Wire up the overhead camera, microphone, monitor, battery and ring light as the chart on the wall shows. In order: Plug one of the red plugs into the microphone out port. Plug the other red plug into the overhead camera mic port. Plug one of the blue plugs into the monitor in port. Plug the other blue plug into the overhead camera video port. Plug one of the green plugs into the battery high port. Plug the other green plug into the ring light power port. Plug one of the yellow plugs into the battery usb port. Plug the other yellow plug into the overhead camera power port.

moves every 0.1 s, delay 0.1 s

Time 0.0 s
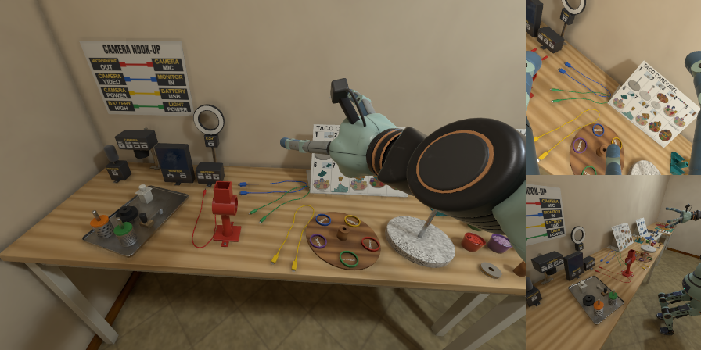C535 R527544345481529594598496520142t500418647i571541647m429541647e550522200

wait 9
R499502500499499499500t500501500i499500500m501500500
R491511503496496496500t500512500i490494500m510494500
R482521506493492493500
R477528505491490490500t500510499i491495499m509495499
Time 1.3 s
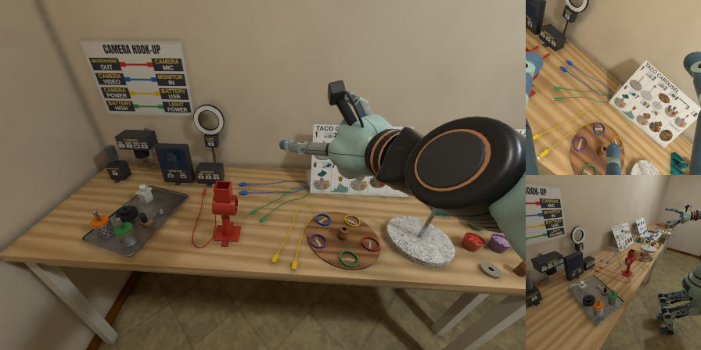C535 R525548346479534592597493525133t500426647i564537647m436537647e551521204

R476528502490489490500t500507499i491495499m509495499
R475527500490488490500t500506500i490495500m510495500
R474528499490488490500t500505500i490494500m510494500
R474529498490488489500t500506500i489494500m511494500
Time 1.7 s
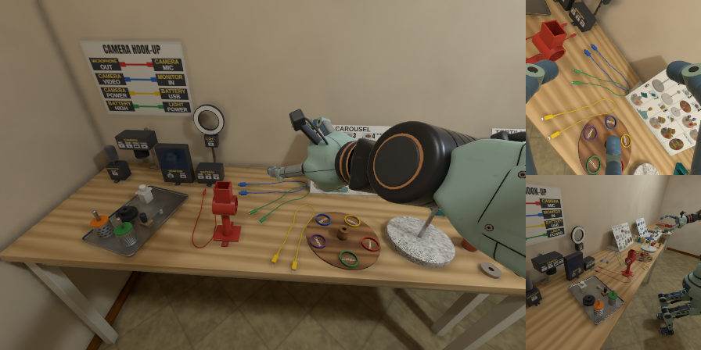C535 R514560346471550581589483542108t500436647i553531647m447531647e555517213

R474528497490488489500t500507500i490494500m510494500
R474527498490489490500t500508500i490494499m510494499
R475527500490490489500t500509500i490494495m510494495
R478525500491491489500t500509500i490494491m510494491
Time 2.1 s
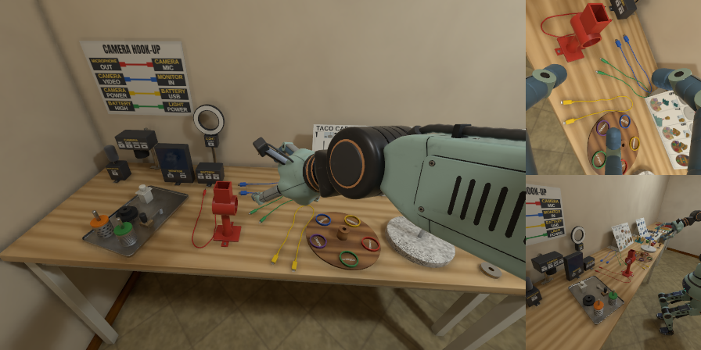C535 R503573345468566568577477559083t500445646i540523646m460523646e556514227

R483521498493492491500t500509500i488493488m512493488
R491512498496495495500t500512495i490494491m510494491
Rt500512491i491494495m509494495
Rt500512488i492495498m508495498
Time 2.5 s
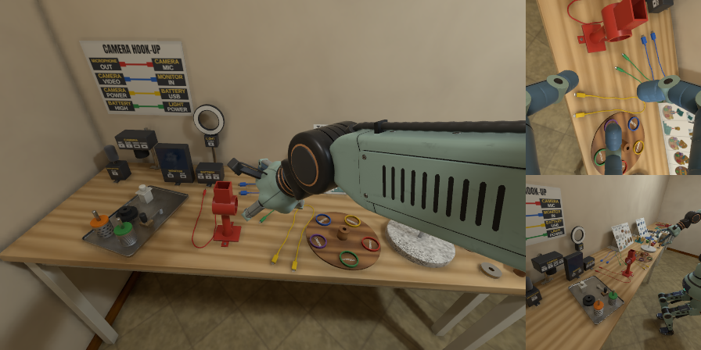C535 R497581344470575559569474568055t500456645i527516634m473516634e555514233

Rt500512491i495497499m505497499
R500500500t500509495i495498500m505498500
Rt500506498i496498500m504498500
Rt500504499i496498500m504498500
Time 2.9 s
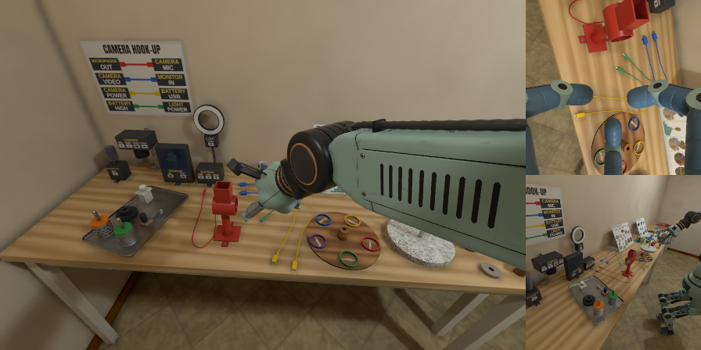C535 R497581344470575559569475568033t500472633i520511632m480511632e555514233

Rt500504500
Rt500507500
Rt500505498i495497497m505497497
Rt500504500i500500501m500500501
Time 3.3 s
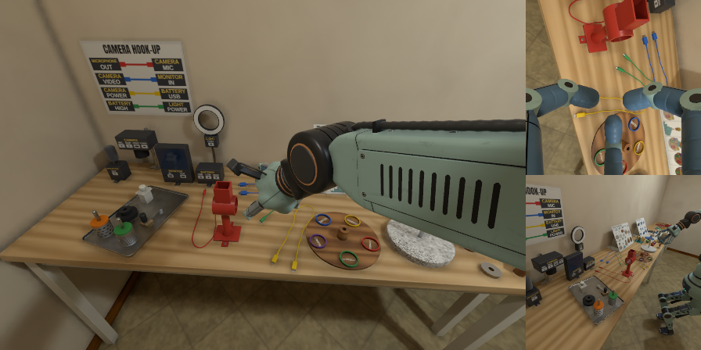C535 R497581344470575559569475568022t500479632i516509632m484509632e555514233

Rt500504498i494497497m506497497 B501502499
Rt500501501i502501501m498501501 B504505497
B508508495
B511511493
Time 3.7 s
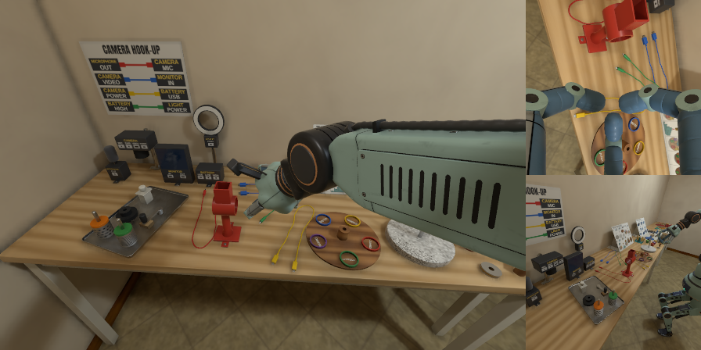C535 R497581344470575559569475568016t500482632i513508631m487508631e554514234

B514515491
B518519488
B521522486
B523524485
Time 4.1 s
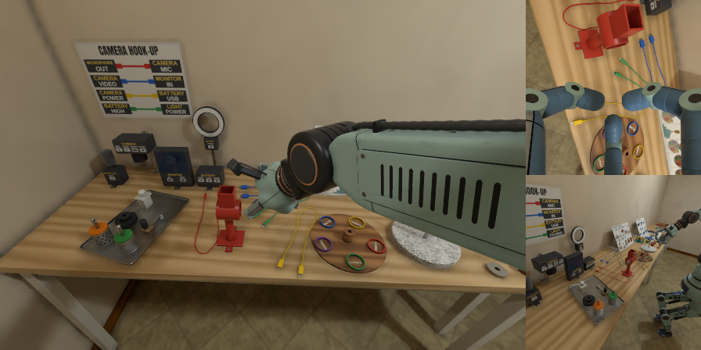C535 R497581344470575559569475568020t500482632i515509632m485509632e555514233

B525526484
B527529482
B529531481
B532533479
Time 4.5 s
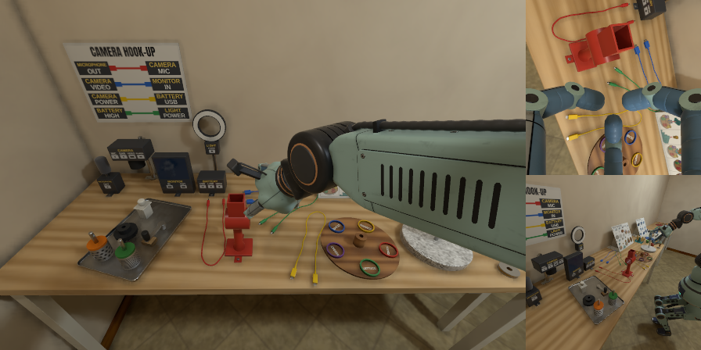C535 R497581344470575559569475568020t500482632i516509632m484509632e553514234

B534534478
B535536477
B536537477
B536538476
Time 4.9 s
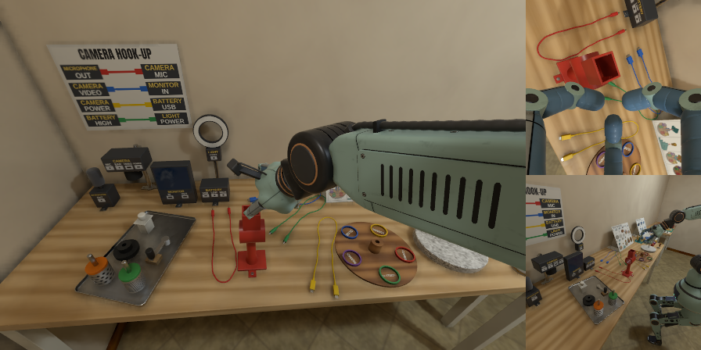C535 R497581344470575559569475568020t500482632i516509632m484509632e552514234

B536538476
B537538476
B536537477
R501500500 B536537477
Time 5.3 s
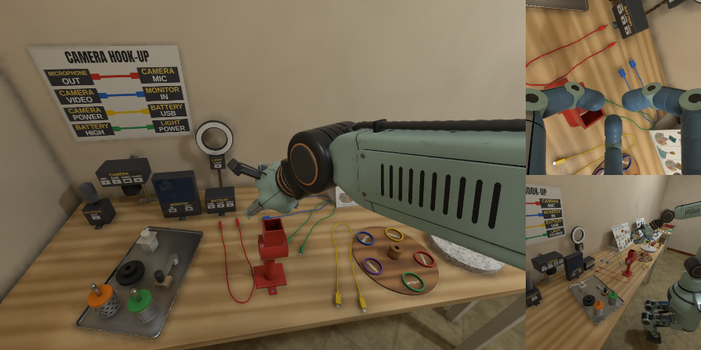C535 R497581344470575559569475568020t500482632i516509632m484509632e556514233

B535536477
B533535478
B532534479
B530532480
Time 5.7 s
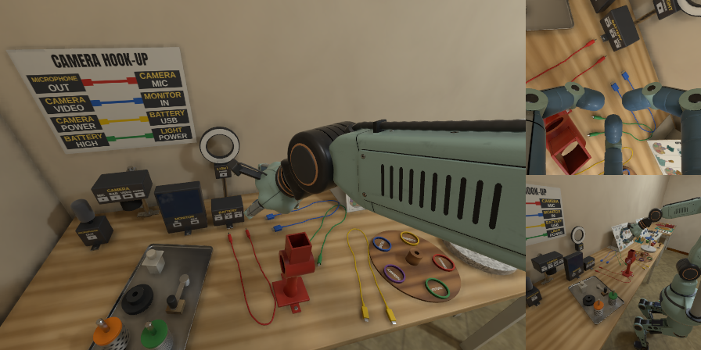C535 R497581344470575559569475568020t500482632i516509632m484509632e555514233

B528529481
B526527483
B523524485
B521522486
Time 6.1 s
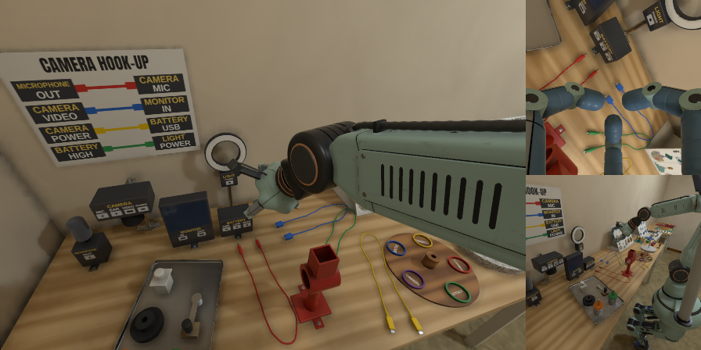C535 R497581344470575559569475568020t500482632i516509632m484509632e554514233

B518519488
B515516490
B512513492
B509509494
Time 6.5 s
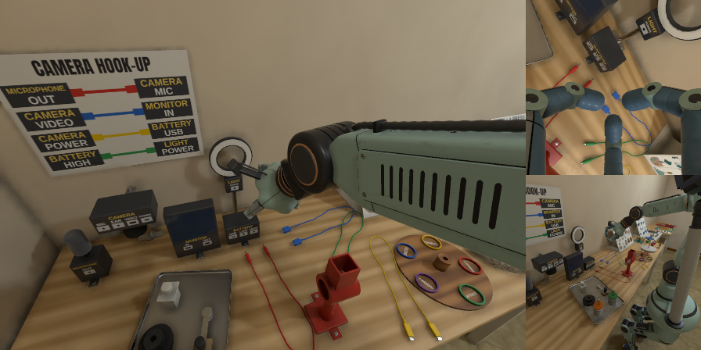C535 R497581344470575559569475568020t500482632i516509632m484509632e555514233

B505505497
hold
hold
hold
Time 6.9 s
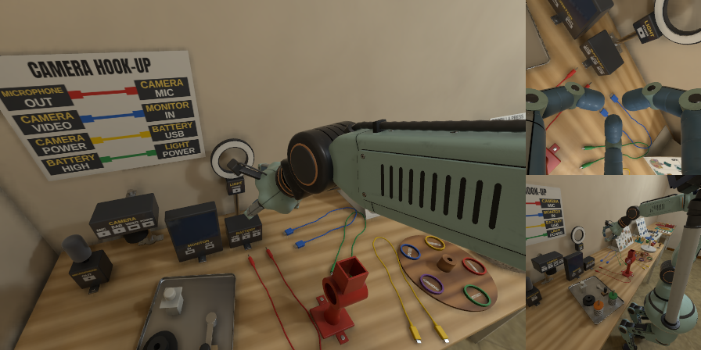C535 R497581344470575559569475568020t500482632i516509632m484509632e555514233

hold
hold
R500502500
R500507500e500507501
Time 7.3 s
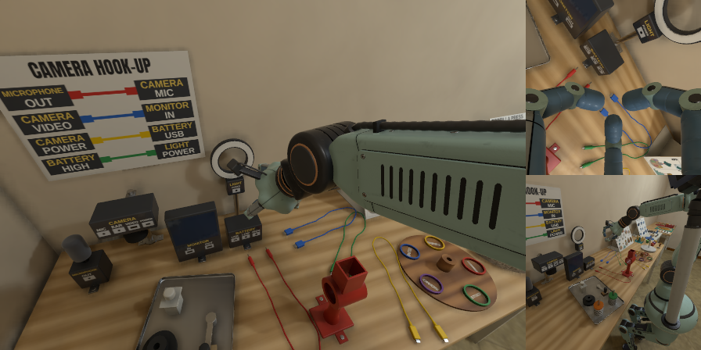C535 R497581344470575559569475568020t500482632i516509632m484509632e555514233

R500514501e500515501
R500520500e501521501
R500525500e500522502
R500527501e500522503
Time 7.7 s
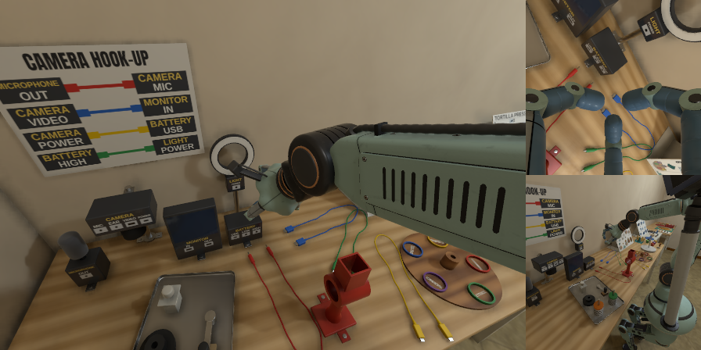C535 R498581343470575559569474568020t500482632i516509632m484509632e556515232

R500524501e500522502
R500521500e501523501
R500519500e502523501
R500520500e502523501
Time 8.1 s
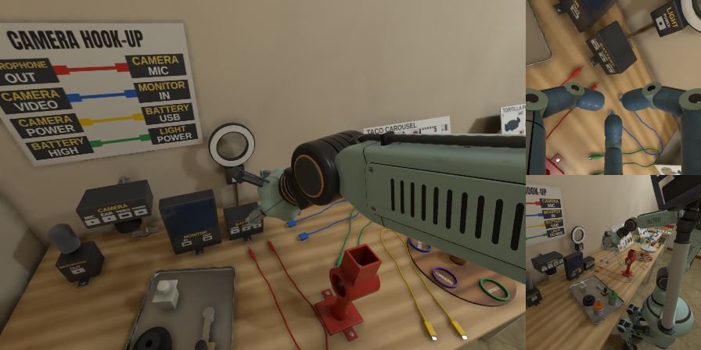C535 R498582341470575559569475568020t500482632i516509632m484509632e557514230

R500520500e502523501
R500518500e502522500
R500517500e502522500
R500518499e503522500
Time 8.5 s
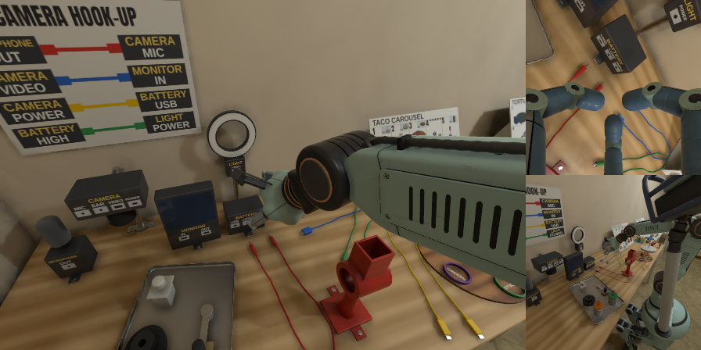C535 R499581338470575559569474568020t500482632i516509632m484509632e559515227

R500516499e503521499
R500511499e503519499
R501505499
hold
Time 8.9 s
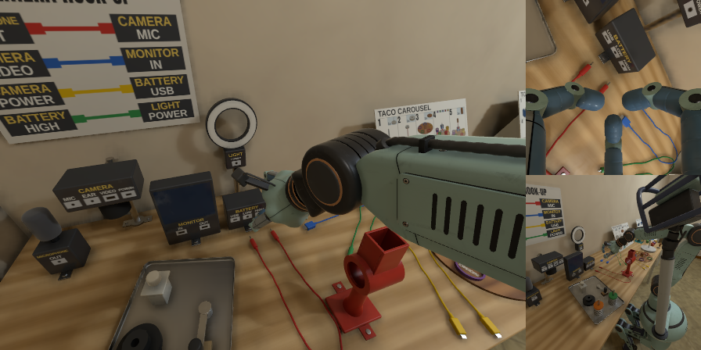C535 R500579335470575559569475568020t500482632i516509632m484509632e561514225

hold
hold
hold
R495515499497499497500
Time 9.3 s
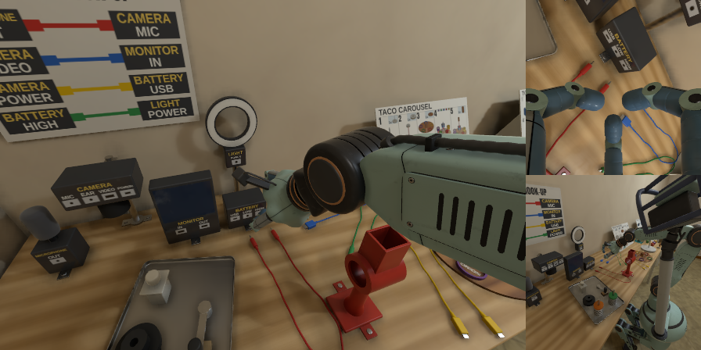C535 R500579335470575559569475568020t500482632i516509632m484509632e561514224

R491529498495498495500
R488538496493497493500
R487542493492496491500
R488539500495497493500
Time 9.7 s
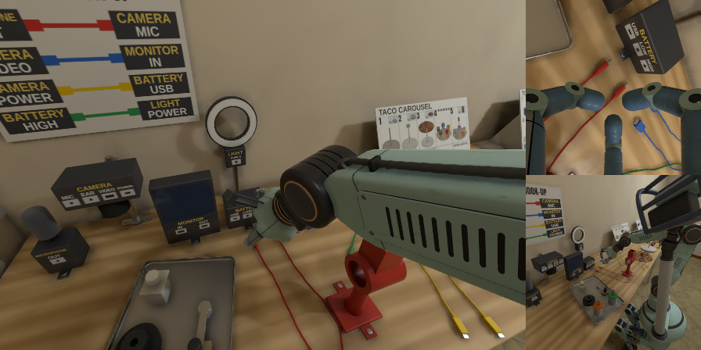C535 R497592333475582551564475573020t500482632i516509632m484509632e559513232

R490535508498498496500
R493529511
R495523511
R497513507
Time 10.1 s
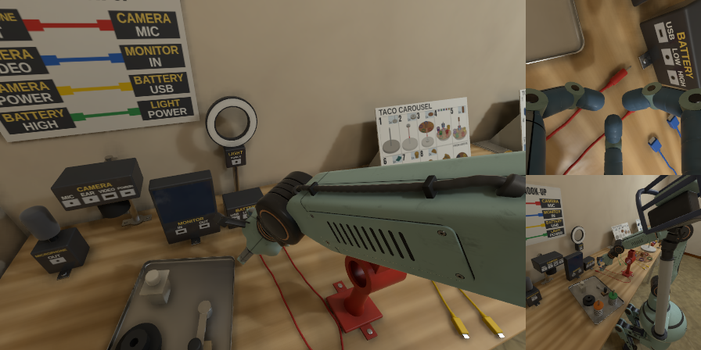C535 R493607337478585548561474575020t500482632i516509632m484509632e551513245

R499504502
hold
hold
R501510505
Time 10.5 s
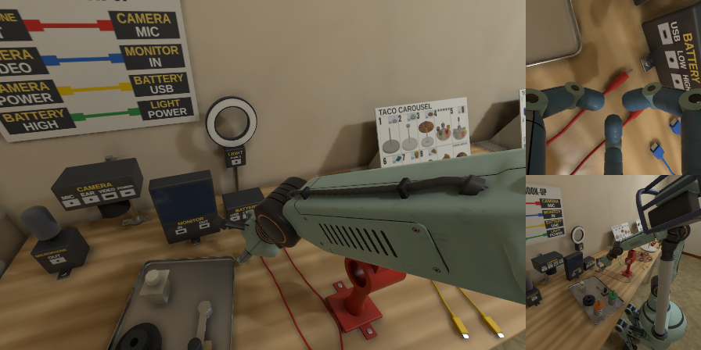C535 R492608337478585548561474575020t500482632i516509632m484509632e551513246

R501520510
R501524513499499500500
R501524512
R500521510
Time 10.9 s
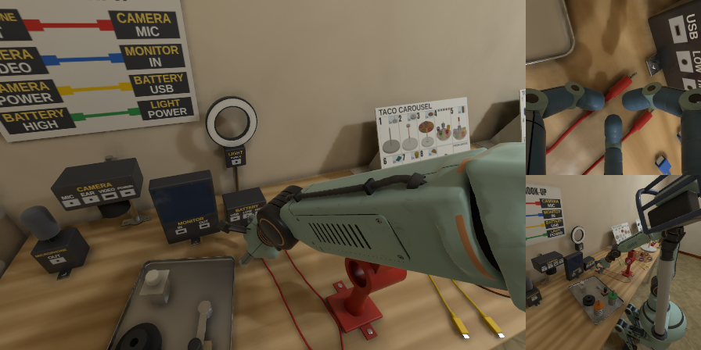C535 R493618342478586547560474576020t500482632i516509632m484509632e545514253

R498518508
R498511505
Rm499500501
hold
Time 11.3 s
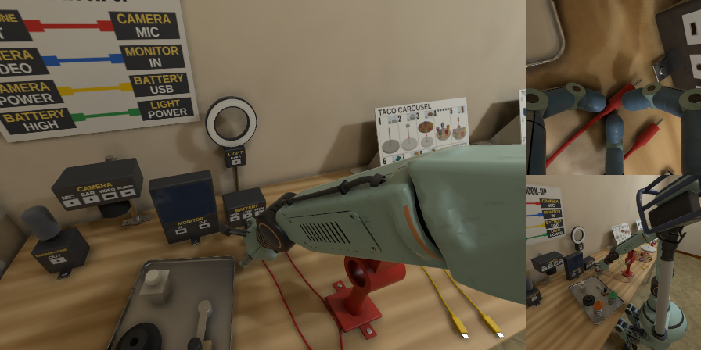C535 R492622344478586546560475576019t500483631i516509632m485510632e543515257

Rt500498502
Rt500503502i496498500m502497501
R500504502
R500502502t500504501i496498500m503497501
Rt500504500i501500500m503497500
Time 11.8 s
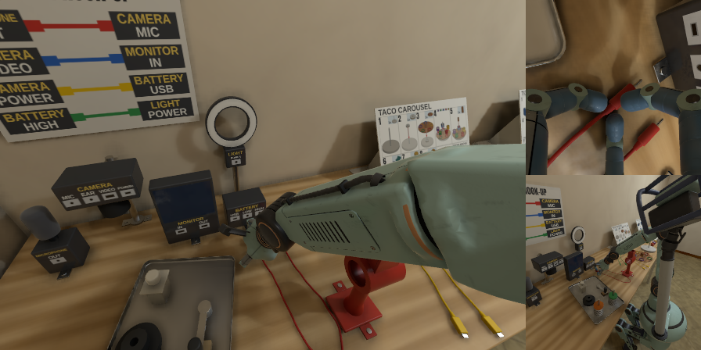C535 R492622344478586546560475576014t500486632i513508632m487508632e543515257

Rt500504500m504497500
Rt500504500m504497500
R500501500t500499500m504497500
R500498500t500502498i496498498m503497497
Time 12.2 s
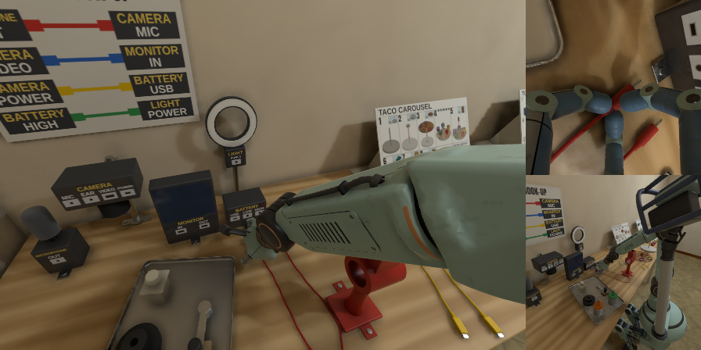C535 R492622344478586547560474576010t500490633i514508632m491507633e543515257

R500493500t500504497i494497497m504496495
R500487500t500506497i494497497m505496495
R500482500t500506497i495497498
R500477500t500506496i496498498m507495495
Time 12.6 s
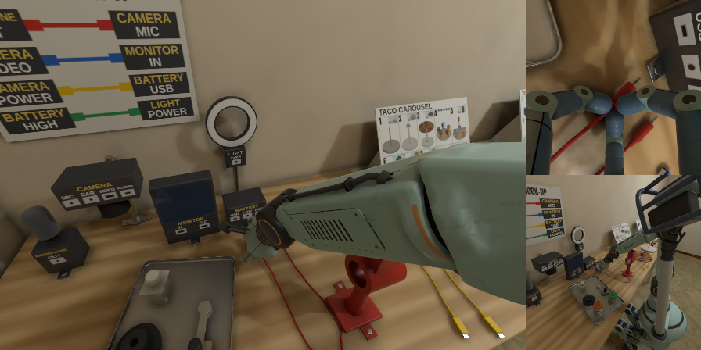C535 R492618344478585547560474576005t500490632i509506629m492506632e544514254

R500474500
R500482500i497498499m507494494
hold
hold
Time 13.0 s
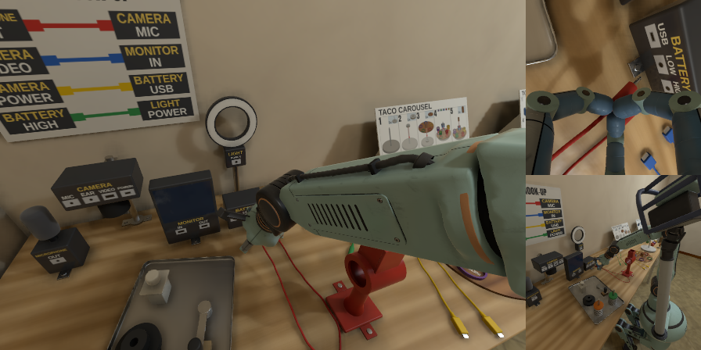C535 R492609344478585547560474576002t500491632i507504628m492507632e547514251

hold
R492490497499499500500
R481481494497499500500
R469482490496500500500
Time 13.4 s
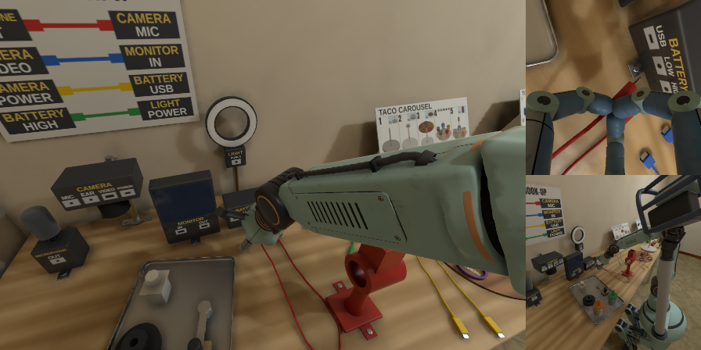C535 R491608344477586546560475576002t500491632i507504628m492507632e547514251

R458487487496500500500
R452489486497501500500
R451490485498501501500t500506496m508493494
R451493485498501501500t500506497m507493495
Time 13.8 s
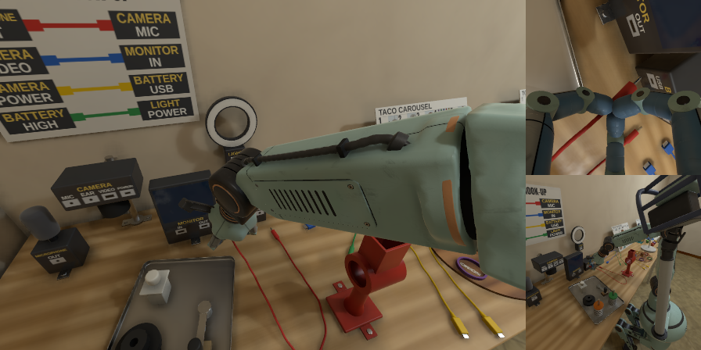C535 R471601338478588542560479577002t500491632i507504628m492507632e544515257

R450495485498502501500m507493494
R450498486t500507496i497499499m508493493
R451500485500501500500
R450503484501502500500m508493494
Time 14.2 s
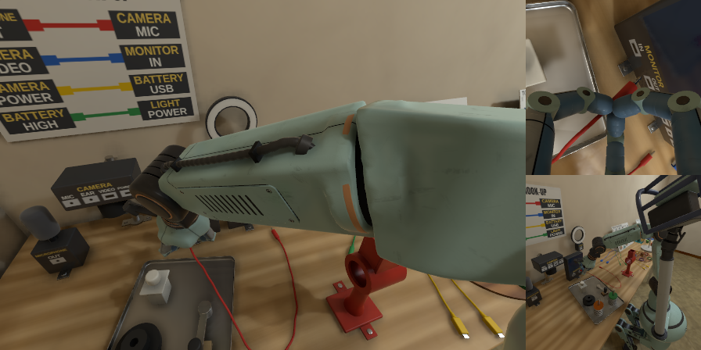C535 R450599331479589540562480576002t500492633i507504629m493507633e532518264

R450505484501502501500
R451506483501502501500
R450506482502502501500t500507495i496497497m509492492
R451506482502502501500t500506496i497498498m508492493
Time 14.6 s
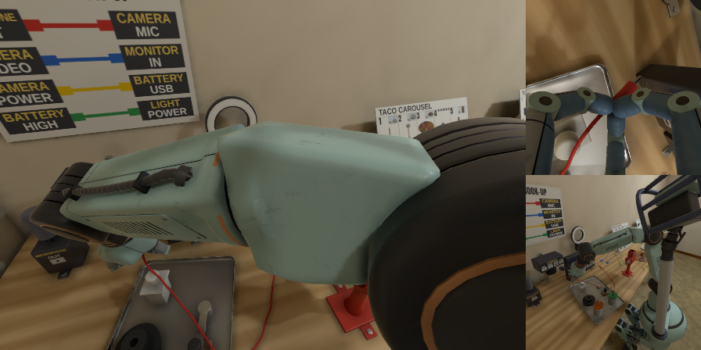C535 R428601324481588543565479573002t500492633i506504629m493507633e516524268

R452504482503502501500t500507496m509492493
R452503481504503500500t500508495i496497497m510491492
R452503480505504500500t500507495i497498498m509492492
R452503480505504500500
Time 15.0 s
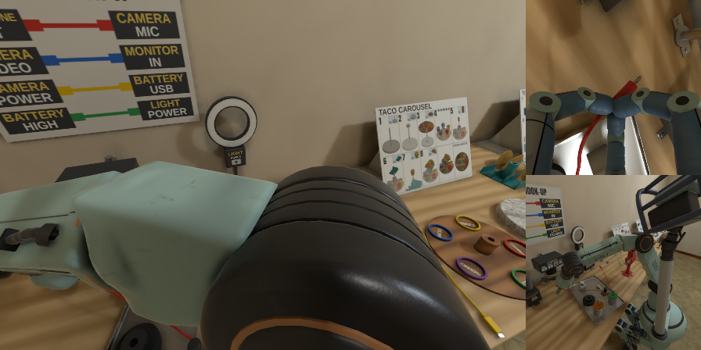C535 R409602317483587547567476570001t500492633i506504629m493508634e502531267

R453503480506504500500t500508495i495497497m510491491
R458504482506504501500t500509494i494496496m511490490
R463507484505504502500
R472510495503502502500
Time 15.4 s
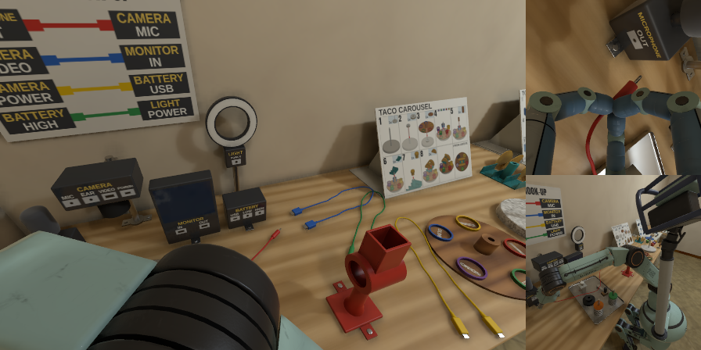C535 R389604309486583554572471563001t500492633i506504630m493508634e483544262

R480512504502499502500
R489507506
Rt500507496i497498498m509492493
R500500500500500501500
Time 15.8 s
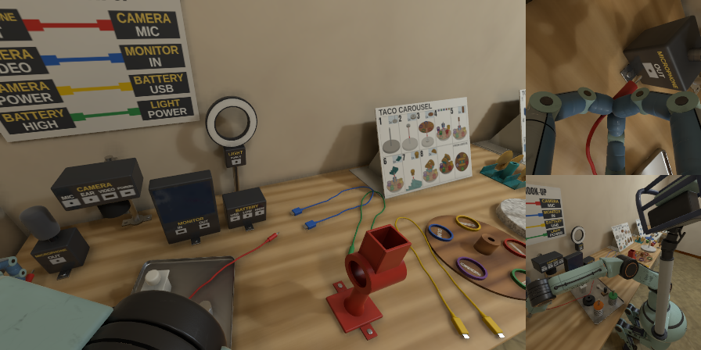C535 R380608309485581557573470561001t500492633i506504630m493508634e475553260

Rt500507495
Rm509491492
hold
hold
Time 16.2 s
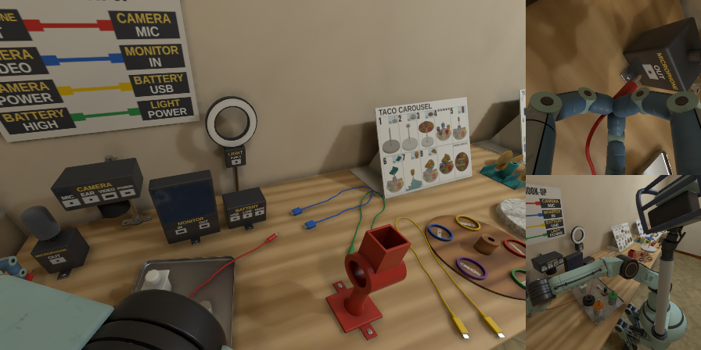C535 R380608309484581557573471561001t500492633i506504630m493508634e475553260

R502503507
R504506513
R505508515
R504507513499500500500
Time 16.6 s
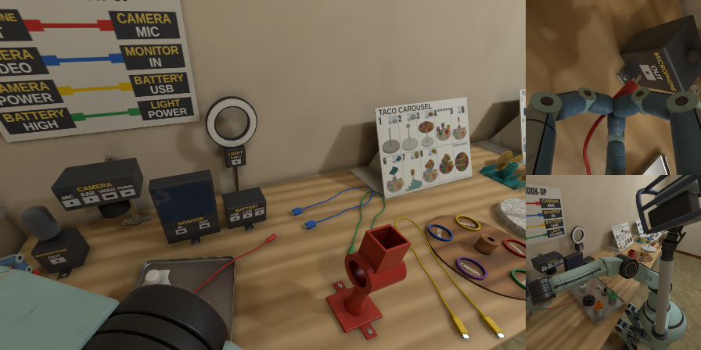C535 R381609312484581557573471561001t500492633i506504630m493508634e476553262

R503504509
hold
hold
hold
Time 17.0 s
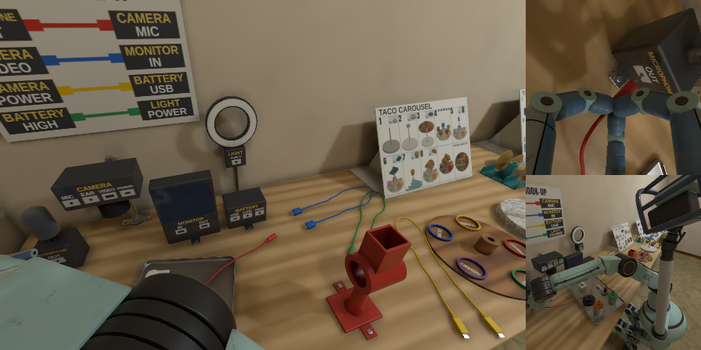C535 R382611315485581556573471562001t500492633i506504630m493508634e477553263

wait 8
R501502502
R502505504
R502506505
R502505505
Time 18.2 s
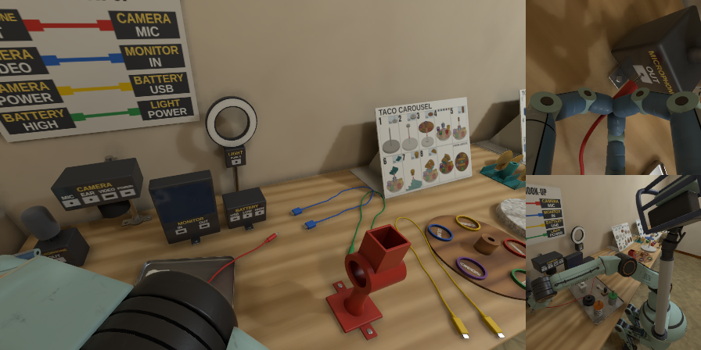C535 R382612316485581556573471562001t500492633i506504630m493508634e477553264

R502505506
R501505506
R499502506
R496498507
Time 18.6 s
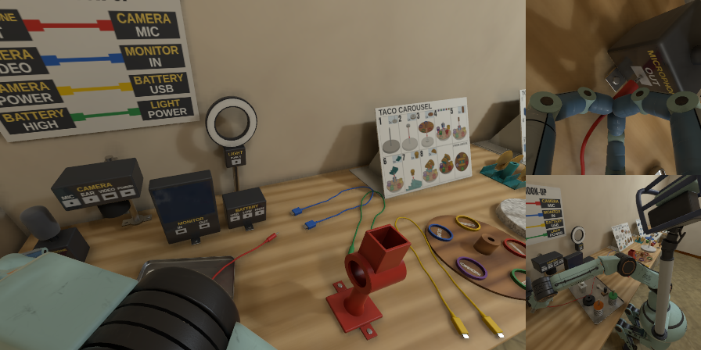C535 R383614319484581556573471562001t500492633i506504630m493508634e477553265

R495497511t500508495i495497497m510491491
R495498512t500509494i494497496m511490490
R497499510t500511493i494496495m513490489
R498500508
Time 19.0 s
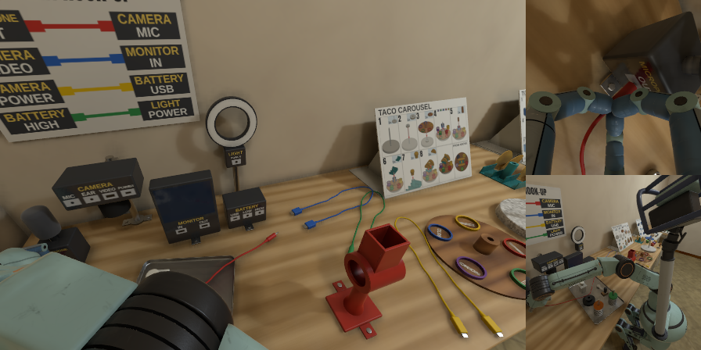C535 R381613322485581556573471562001t500492634i506503630m492507634e475556266

R500501501
R501501497
R502501497
R501500498t500509494i495497496m511490490
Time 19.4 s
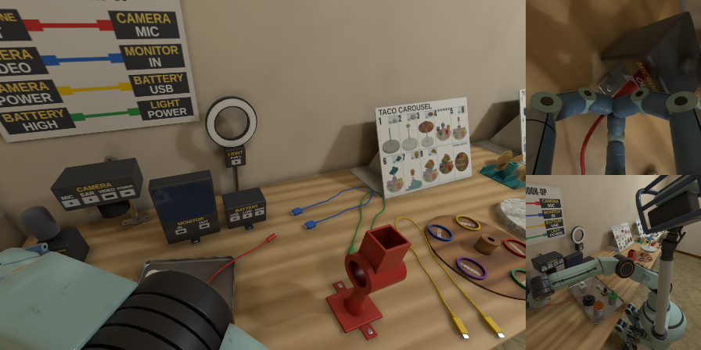C535 R382613320484581556573471562001t500493633i506504630m493508634e476555266

Rt500510493i494496495m512490489
Ri493496495m512489489
Rm512490489
R500500499t500505495i497498497m507492492
R500500500t500496498i504502501m498498496
Rt500490499i509505502m492501498
